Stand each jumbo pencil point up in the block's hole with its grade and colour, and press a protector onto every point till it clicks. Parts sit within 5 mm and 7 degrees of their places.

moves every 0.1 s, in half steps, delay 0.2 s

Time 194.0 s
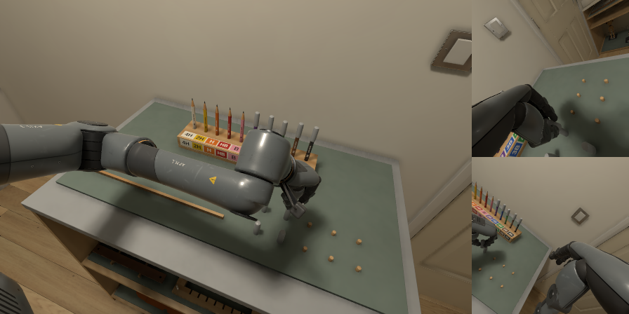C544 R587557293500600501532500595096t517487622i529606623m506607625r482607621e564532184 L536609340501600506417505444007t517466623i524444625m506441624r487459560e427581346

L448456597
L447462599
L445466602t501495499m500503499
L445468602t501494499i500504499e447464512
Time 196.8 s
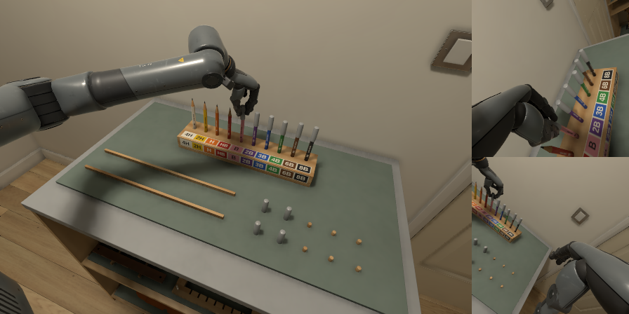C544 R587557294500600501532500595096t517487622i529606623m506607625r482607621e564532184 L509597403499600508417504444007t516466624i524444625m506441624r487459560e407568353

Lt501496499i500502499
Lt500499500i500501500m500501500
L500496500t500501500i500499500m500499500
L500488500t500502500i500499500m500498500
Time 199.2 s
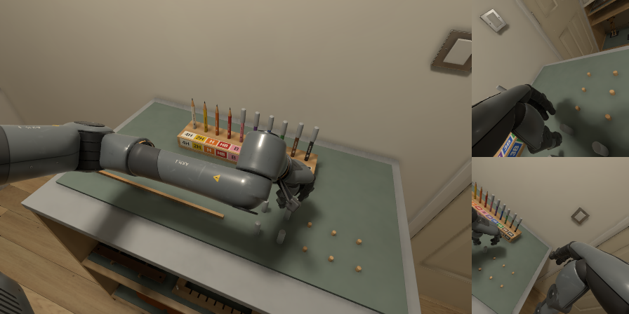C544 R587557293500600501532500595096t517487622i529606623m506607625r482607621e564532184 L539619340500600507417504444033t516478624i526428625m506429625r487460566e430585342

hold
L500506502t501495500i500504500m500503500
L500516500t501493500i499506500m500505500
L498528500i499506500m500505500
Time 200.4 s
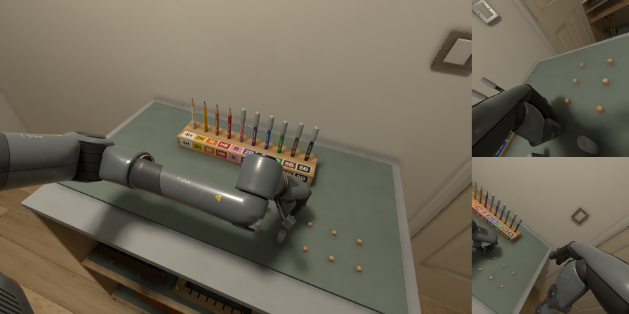C544 R587557293500600501532500595096t517487622i529606623m506607625r482607621e564532184 L540631340501600506417504444008t517466624i524443626m506440625r487460566e429589340

Lt500492497i499507498m500503498r500500497
hold
L500500500r500500497
L498494500t501493498r500500497
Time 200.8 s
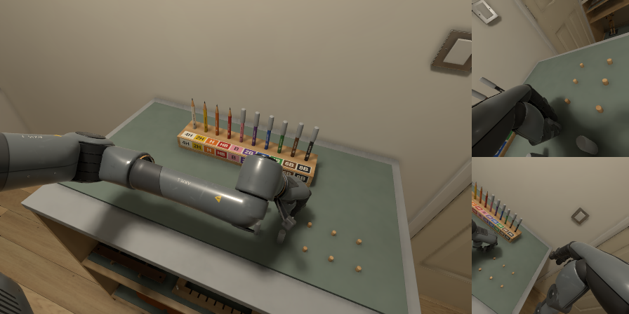C544 R587557293500600501532500595096t517487622i529606623m506607625r482607621e564532184 L539631340501600507417504444006t517465624i524444625m506441625r487460565e429589340

L498486502
L494468511t501495499i500504499m500502499r500500497
L485452521r500499498e487478520
L471438537
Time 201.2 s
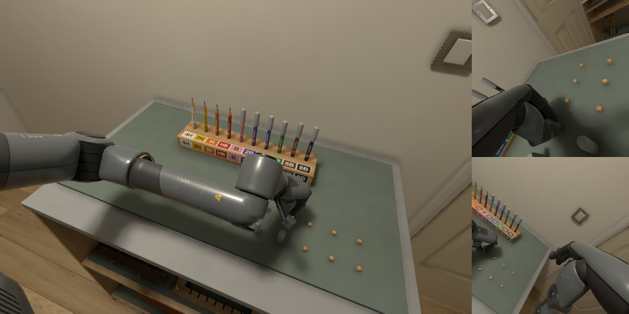C544 R587557293500600501532500595096t517487622i529606623m506607625r482607621e564532184 L539629341501600506417504444006t517466624i524444625m506441625r487460561e429588341

L460430553t501494498
L450426566
L445426575
L441430580
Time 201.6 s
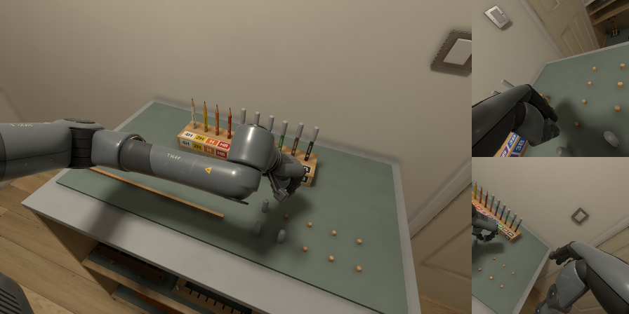C544 R587557293500600501532500595096t517487622i529606623m506607625r482607621e564532184 L532615350501600507417504444007t516466624i524444625m506441624r487459560e421582347

L440438582e441456521
L436448585e440454517
L435454589
L433458591
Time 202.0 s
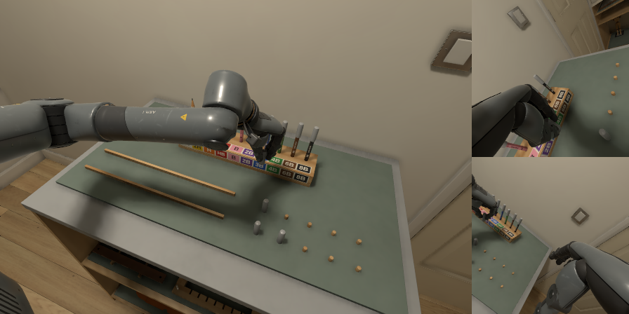C544 R587557294500600501531499595096t517487622i529606623m506607625r482607621e564532184 L519600368501600506417505444007t516466624i524444625m506441624r487459560e408572351

L433462593t502493498
L439466592t502492498i500505498m500503499
L451470590r500499499
L470480580
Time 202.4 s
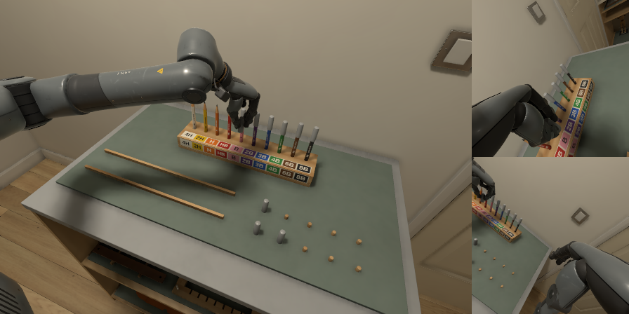C544 R587557294500600501532499595096t517487622i529606623m506607625r482607621e564532184 L504591388501600506417504444007t517466624i524444625m506441624r487459560e397565352

L486490567
L497496549r500500499
L504500528
L506500511t502493498i500504499m500502499
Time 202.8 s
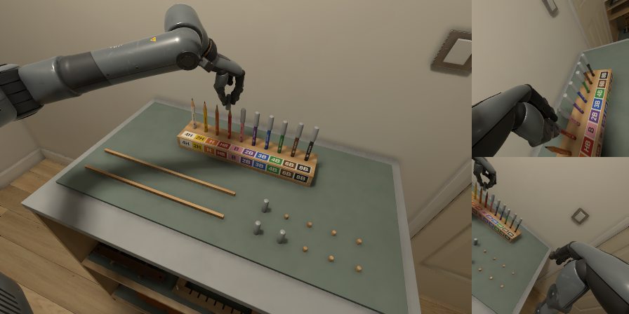C544 R587557294500600501532500595096t517487622i529606623m506607625r482607621e564532184 L498588404501600506417504444006t517466624i524444625m506441624r487458559e398562353

Lt502494499i500503499r500500501
L500500500502500500500
Li500504499
Lt501494498r500500501
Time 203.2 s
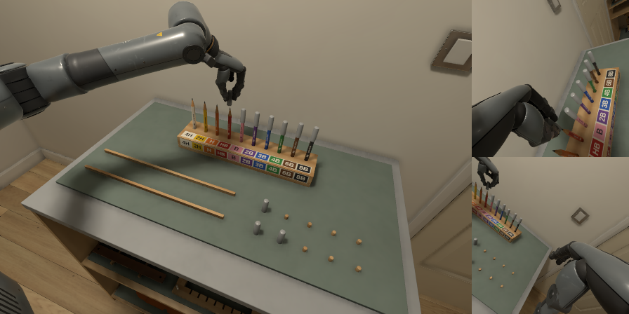C544 R587557293500600501532500595096t517487622i529606623m506607625r482607621e564532184 L499588407501600506417504444007t517466624i524444625m506441624r487458559e399562353

L500506500
L502512500
L502518500
L502524500
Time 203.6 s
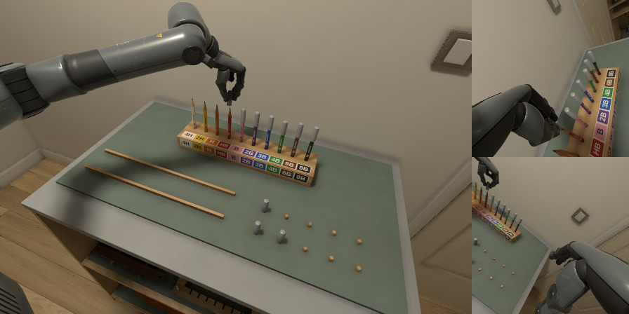C544 R587557293500600501532500595096t517487622i529606623m506607625r482607621e564532184 L499589407501600507417504444007t518466624i524444626m506441624r487458560e399563353

L500528500
L498528500
L500524500
L500518498
